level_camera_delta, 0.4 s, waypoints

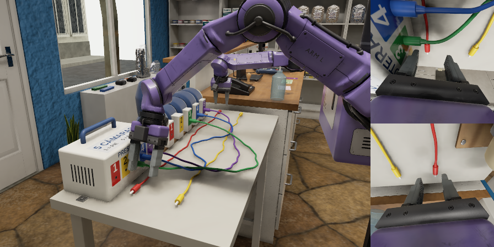R 182 358 1430, 9 94 33, -97 0 24, 44. L -113 363 705, -18 94 -29, 86 0 -51, 61. Base. Camera 428, 0 32 95, 100 0 0

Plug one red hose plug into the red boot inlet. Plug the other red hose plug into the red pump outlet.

R500513505501516500500 L499508497500484500500 B500500500
